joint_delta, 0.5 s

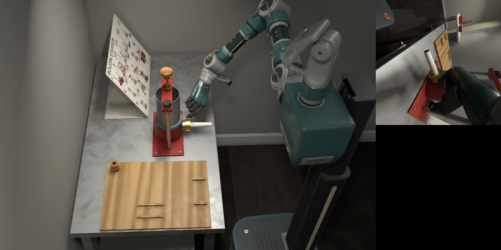R joints 29 102 -75 108 0 28 7, 379 -394 80, 64 -4 -77, 7 100 0, 35, tips 15 13 124, 15 81 125, 6 44 74, -10 40 66, -22 39 60. Torso joints 686. Base. Camera 517 887 1428, -7 -66 -75, -99 11 0

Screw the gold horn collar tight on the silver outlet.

R392518619596495394524504t500497500i500503500m500500499r500500500l500500500 B500500500
